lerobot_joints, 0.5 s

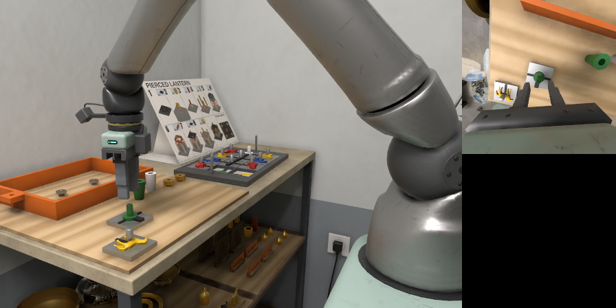R joints -35 38 -43 100 32 54 139, 562 35 81, 0 0 -100, 34 -94 0, 36. Torso joints 477. Base. Camera 52 559 328, 46 -86 -24, -88 -47 1
{"j1.pos": -35.3, "j2.pos": 38.2, "j3.pos": -43.3, "j4.pos": 100.3, "j5.pos": 31.7, "j6.pos": 54.5, "j7.pos": 139.3, "grip.pos": 33, "t1.pos": 476.6, "forward.pos": 0.0, "left.pos": 0.0, "turn_left.pos": 0.0}

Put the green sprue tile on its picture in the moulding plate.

{"j1.pos": -34.2, "j2.pos": 40.1, "j3.pos": -41.8, "j4.pos": 100.9, "j5.pos": 33.3, "j6.pos": 52.1, "j7.pos": 138.1, "grip.pos": 33, "t1.pos": 476.6, "forward.pos": -0.1, "left.pos": 0.0, "turn_left.pos": 0.0}
